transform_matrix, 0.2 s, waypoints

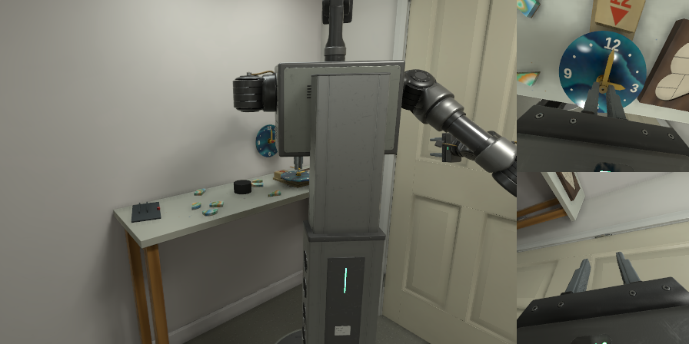R 311 -479 234, 97 16 -17, 17 3 99, 48. L 595 33 90, 0 0 -100, 58 -82 0, 15. Base. Camera -994 247 504, 96 -1 -26, -1 -100 -2
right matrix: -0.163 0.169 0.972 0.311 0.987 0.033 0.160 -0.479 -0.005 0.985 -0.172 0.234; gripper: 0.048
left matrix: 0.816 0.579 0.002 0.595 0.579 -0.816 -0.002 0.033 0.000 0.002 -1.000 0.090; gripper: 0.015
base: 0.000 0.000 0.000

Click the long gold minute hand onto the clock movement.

left matrix: 0.815 0.579 0.002 0.595 0.579 -0.815 -0.001 0.033 0.001 0.002 -1.000 0.088; gripper: 0.000
